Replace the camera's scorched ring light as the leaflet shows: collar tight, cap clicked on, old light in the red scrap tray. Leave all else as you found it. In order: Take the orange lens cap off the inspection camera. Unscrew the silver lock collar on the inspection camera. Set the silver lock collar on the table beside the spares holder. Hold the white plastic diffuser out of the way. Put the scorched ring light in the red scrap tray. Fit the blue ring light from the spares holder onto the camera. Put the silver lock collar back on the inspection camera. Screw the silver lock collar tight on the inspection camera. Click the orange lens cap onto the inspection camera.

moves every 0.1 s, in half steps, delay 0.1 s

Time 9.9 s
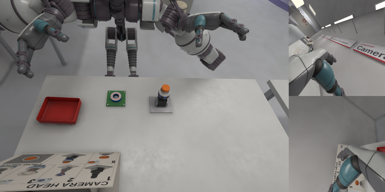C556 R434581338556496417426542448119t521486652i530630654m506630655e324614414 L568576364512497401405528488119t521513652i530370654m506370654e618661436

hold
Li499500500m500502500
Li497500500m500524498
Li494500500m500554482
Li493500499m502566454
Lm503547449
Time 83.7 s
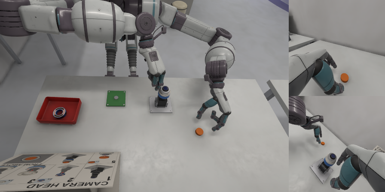C556 R522644372502600496536496407033t521520654i522593655m509554593e399579380 L589667332464584459429503570042t521485653i521399655m509446593e636652475

R584502505i500503500e584492495
R585502485e582500495
R573504468i498513501e568504496
R527504455i498514501
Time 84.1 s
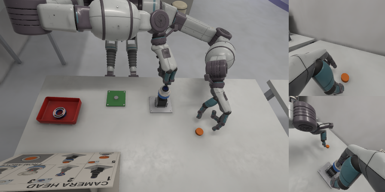C556 R538643373501600497536497407032t521520654i522591654m509554593e415578379 L589668332464584459429503570042t521485653i521399655m509446593e636653475

R479502455i499503500
R437498472i500499500
R416498493i500497500
R411500515i500493500
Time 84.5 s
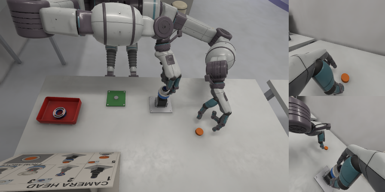C556 R533644365501600497537497407039t521520654i521606655m509554593e405580379 L589668331463584459429503570042t521485653i521399655m509446593e636652475

R423498534i501485500
R471498547i502487500
R523500545i500497500
R565502526i500501500e570486496
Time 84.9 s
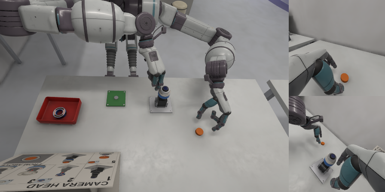C556 R521644371502600496536496407034t521520654i522594655m509554593e396580380 L589668332463584459429503570042t521485653i521399655m509446593e636652475

R584502505i500503500e584486497
R587502485
R573504468i498513501
R527504455i498514501
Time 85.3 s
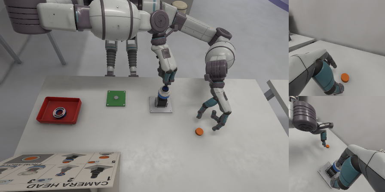C556 R538644373501600497536497407032t521520654i522591655m509554593e415578379 L589668332464584459429503570042t521485653i521399655m509446593e636652475

R477500455i499503500
R437496472i500499500
R416496495
R413500517i500493500
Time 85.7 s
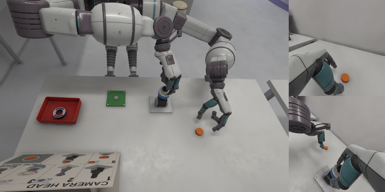C556 R533644365501600497537497407039t521520654i521606655m509554593e405580379 L589668331463584459429503570042t521485653i521399655m509446593e636652475

R423500534i501485500
R471498545i502486500e480486509
R523500545i501496500
R565502528i500501500
